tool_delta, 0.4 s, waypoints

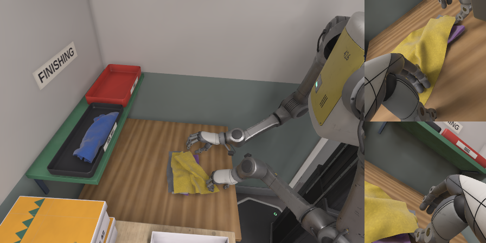R 90 823 713, -58 81 2, -80 -58 13, 36, tips 14 26 134, 25 77 135, 7 79 135, -11 79 131. L 208 868 532, 5 100 6, 99 -4 -16, 39, tips 14 -23 134, 25 -79 135, 6 -78 135, -12 -79 131. Base. Camera 885, 3 66 75, 100 -4 0

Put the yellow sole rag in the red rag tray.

R501496519496501500501t500498500i500500501m500498500r500499500 L499501502499500500501t500500500i500500500m500498502r500500500 B500500500
